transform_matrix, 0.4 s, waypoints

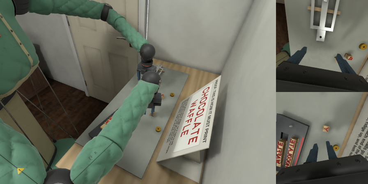R 732 -10 83, 0 0 -100, 100 0 0, 28. L 717 253 83, 0 0 -100, 87 -49 0, 98. Base. Camera 697 -542 709, -3 74 -67, 100 5 1
right matrix: -0.002 1.000 -0.001 0.732 1.000 0.002 -0.002 -0.010 -0.002 -0.001 -1.000 0.083; gripper: 0.028
left matrix: 0.493 0.870 0.000 0.717 0.870 -0.493 0.000 0.253 0.000 0.000 -1.000 0.083; gripper: 0.098
base: 0.000 0.000 0.000

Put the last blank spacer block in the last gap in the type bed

right matrix: -0.095 0.995 0.001 0.765 0.995 0.095 -0.004 0.138 -0.004 0.001 -1.000 0.081
left matrix: 0.428 0.904 0.004 0.767 0.904 -0.428 0.001 0.386 0.002 0.003 -1.000 0.080
